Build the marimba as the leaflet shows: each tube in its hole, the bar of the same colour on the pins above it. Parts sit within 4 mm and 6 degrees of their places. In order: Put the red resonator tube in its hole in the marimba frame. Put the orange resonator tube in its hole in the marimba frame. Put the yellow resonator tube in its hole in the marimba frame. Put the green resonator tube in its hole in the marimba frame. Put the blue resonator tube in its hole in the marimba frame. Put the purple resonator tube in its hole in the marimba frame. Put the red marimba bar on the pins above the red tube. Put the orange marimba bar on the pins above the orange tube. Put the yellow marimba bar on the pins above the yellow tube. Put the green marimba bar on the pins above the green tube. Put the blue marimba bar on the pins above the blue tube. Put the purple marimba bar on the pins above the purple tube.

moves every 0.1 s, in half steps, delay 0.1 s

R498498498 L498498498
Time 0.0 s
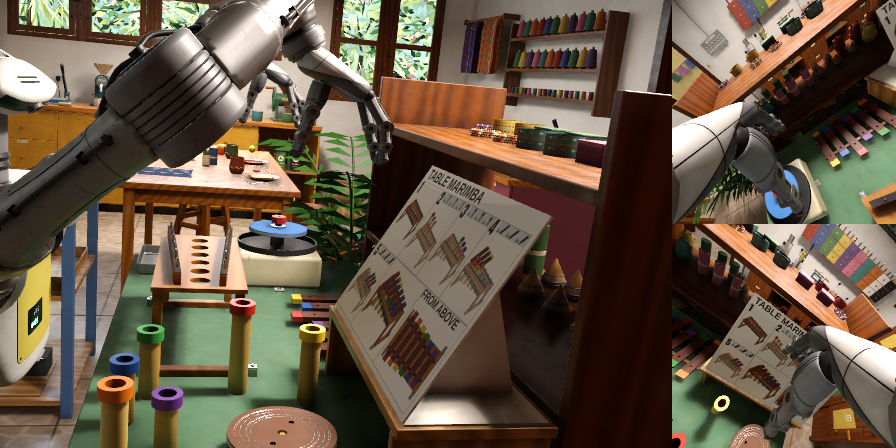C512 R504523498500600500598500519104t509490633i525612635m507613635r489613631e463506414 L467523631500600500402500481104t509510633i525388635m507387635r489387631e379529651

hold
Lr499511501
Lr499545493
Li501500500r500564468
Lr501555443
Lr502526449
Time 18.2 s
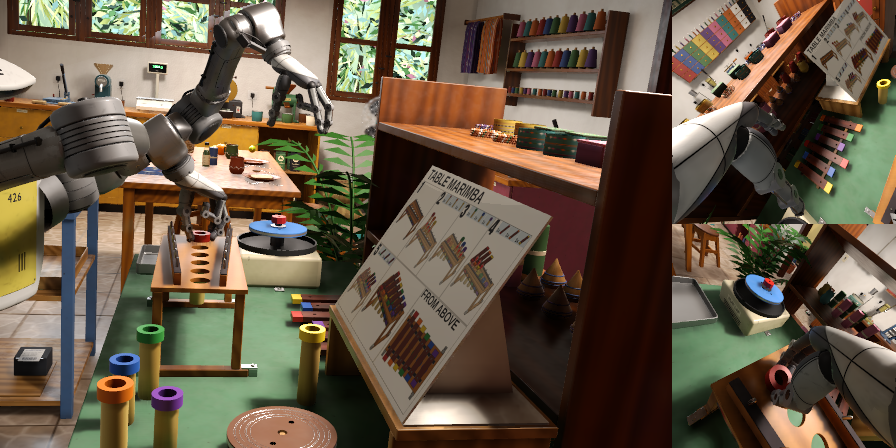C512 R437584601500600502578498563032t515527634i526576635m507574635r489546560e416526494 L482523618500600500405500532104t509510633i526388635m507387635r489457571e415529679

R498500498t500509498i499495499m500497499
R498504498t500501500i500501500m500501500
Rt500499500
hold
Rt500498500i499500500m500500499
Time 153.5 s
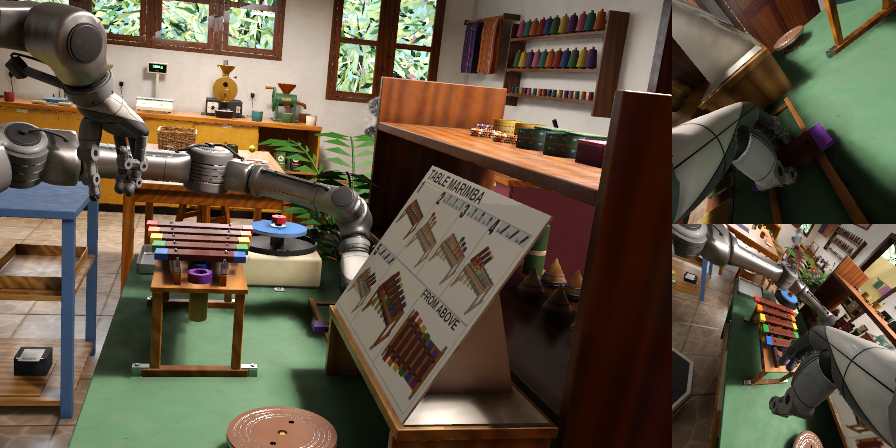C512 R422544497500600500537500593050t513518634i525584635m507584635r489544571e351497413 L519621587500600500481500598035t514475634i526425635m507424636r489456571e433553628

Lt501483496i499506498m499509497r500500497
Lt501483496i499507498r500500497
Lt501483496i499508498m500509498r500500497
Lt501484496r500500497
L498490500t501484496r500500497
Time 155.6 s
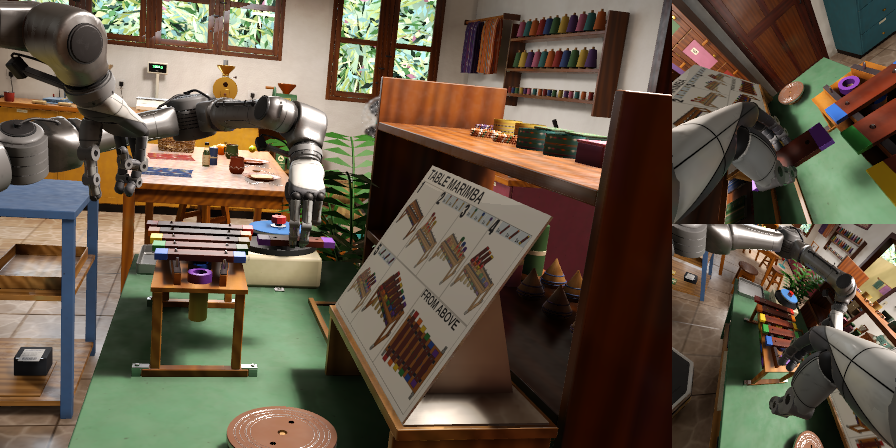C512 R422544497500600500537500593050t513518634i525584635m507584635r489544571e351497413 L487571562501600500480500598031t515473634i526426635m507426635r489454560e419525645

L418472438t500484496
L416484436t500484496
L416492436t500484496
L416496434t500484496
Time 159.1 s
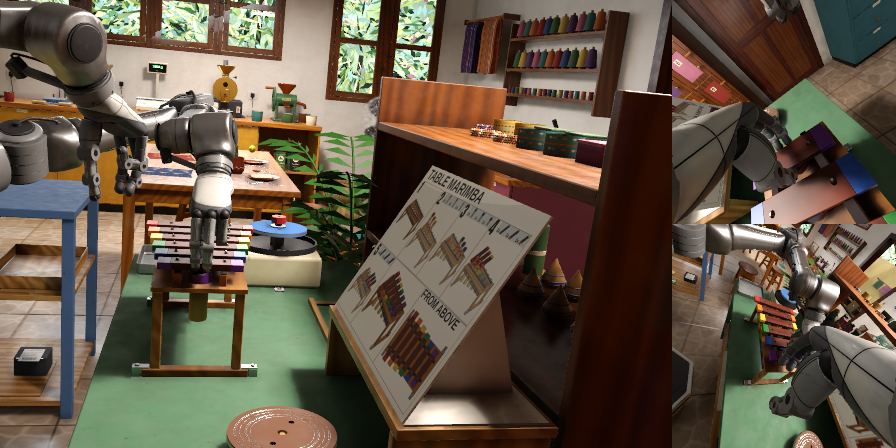C512 R422544497500600500537500593050t513518634i525584635m507584635r489544571e351497413 L451578533501600500480500598037t514476634i526424635m507423635r489454560e421526642

L493436510r500501506
L492426522r500501506
L489422543r500501505
L485426565r500502504
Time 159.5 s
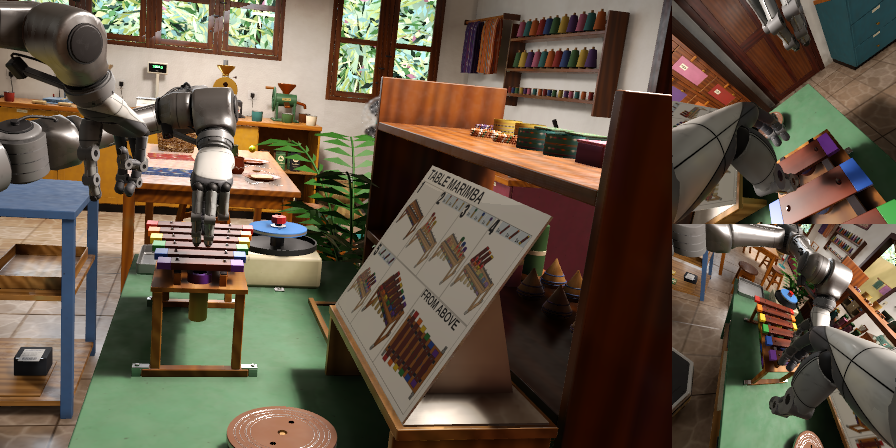C512 R422544497500600500537500593050t513518634i525584635m507584635r489544571e351497413 L450565535501600500480500598055t513485634i526414635m507414635r489455567e418521644

L483436577
L480446579
L484458563r500500501
L489470545
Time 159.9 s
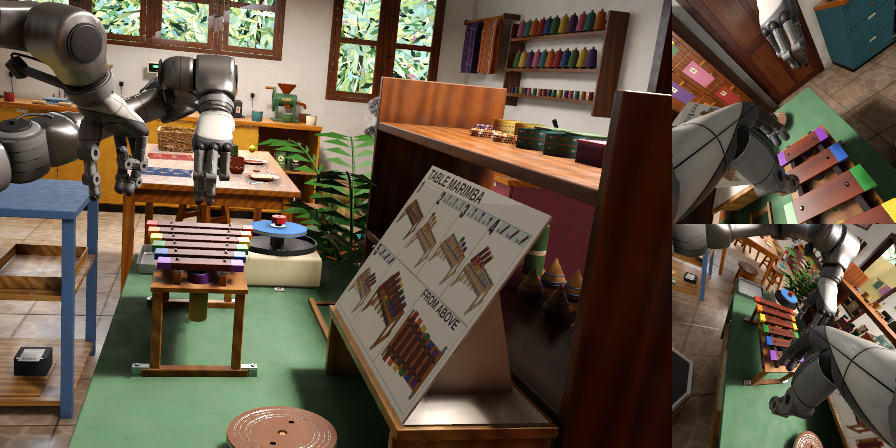C512 R422544497500600500537500593050t513518634i525584635m507584635r489544571e351497413 L447551551501600499480501598056t513485634i526414635m507413635r489457571e405516654

L494484522
L498494506
hold
hold
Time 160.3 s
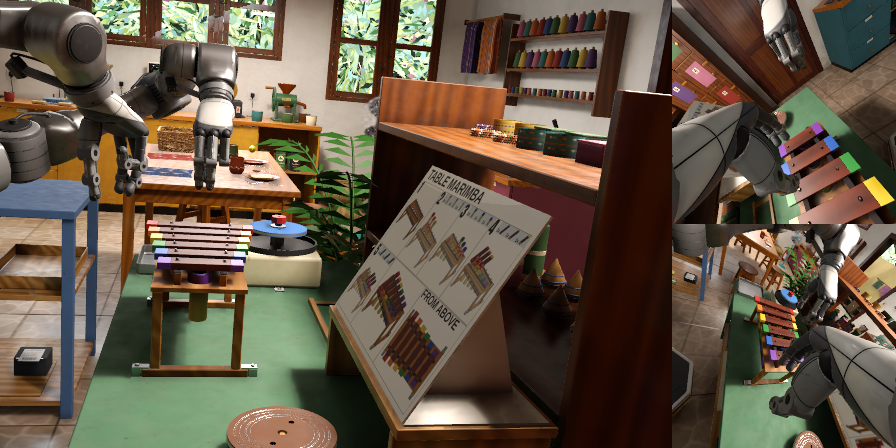C512 R422544497500600500537500593050t513518634i525584635m507584635r489544571e351497413 L446547557501600500480501598056t513485634i526414635m507413635r489457572e400515657

hold
hold
hold
hold
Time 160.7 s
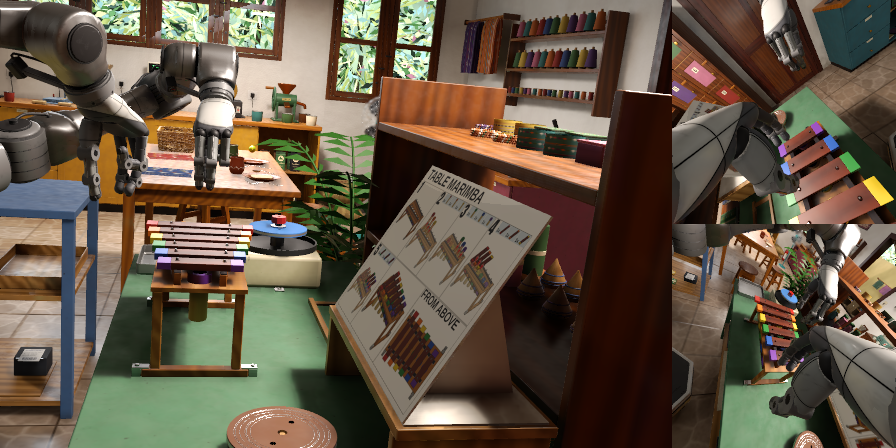C512 R422544497500600500537500593050t513518634i525584635m507584635r489544571e351497413 L446547557501600500480500598056t513485634i526414635m507413635r489457572e400515657

hold
hold
hold
hold
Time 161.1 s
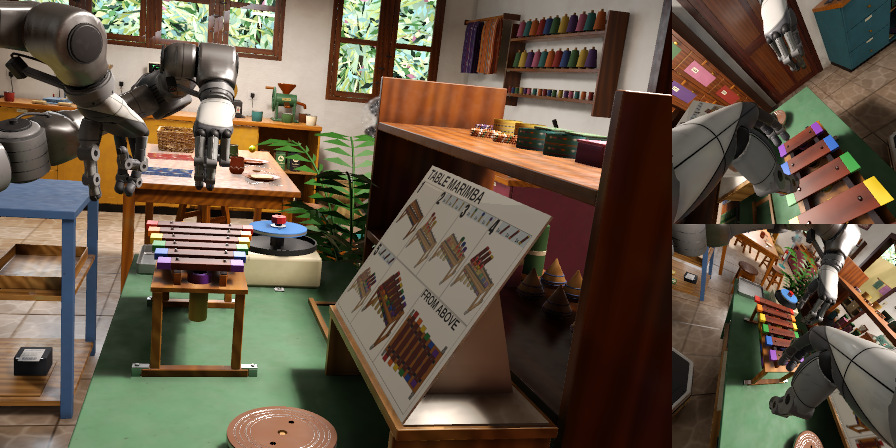C512 R422544497500600500537500593050t513518634i525584635m507584635r489544571e351497413 L446547557501600500480500598056t513485634i526414635m507413635r489457572e400515657

done
